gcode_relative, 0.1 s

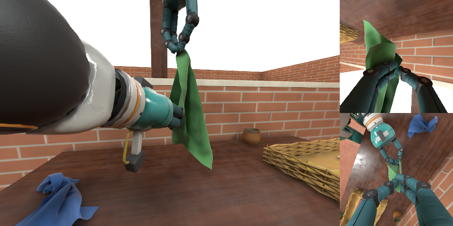R 474 -58 405, 0 1 -100, 82 58 0, 0, tips 0 -3 146, 12 6 147, -12 6 148. L 465 -32 237, 85 -42 -31, 44 90 0, 0, tips 0 7 146, 12 -4 147, -12 -5 148. Base. Head -6 9. Camera 200 -9 292, 98 -10 -15, -10 -99 0

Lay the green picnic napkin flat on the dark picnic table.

T1 G91 G1 X0.0 Y-0.9 Z-0.1 A0.0 B0.0 C2.0 S0.0
T2 G91 G1 X-0.7 Y2.1 Z0.1 A0.7 B0.6 C-0.9 S0.4
